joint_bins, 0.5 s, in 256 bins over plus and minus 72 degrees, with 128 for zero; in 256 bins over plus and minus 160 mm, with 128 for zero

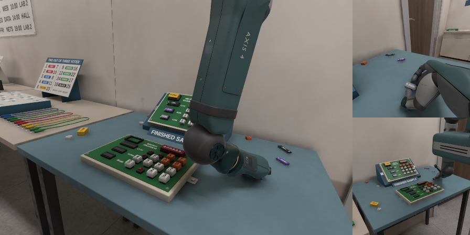R joints 27 89 102 -66 58, 521 -199 2, 66 23 -72, 34 -94 0, 15, tips 17 25 107, 17 68 108, 6 43 74. Torso joints 842. Base. Camera 63 -249 272, 82 50 -29, 53 -85 5

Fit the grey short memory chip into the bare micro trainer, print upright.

128 128 128 128 128 21 129 132 128 129 124 128 128 128 128 128 128 128 128
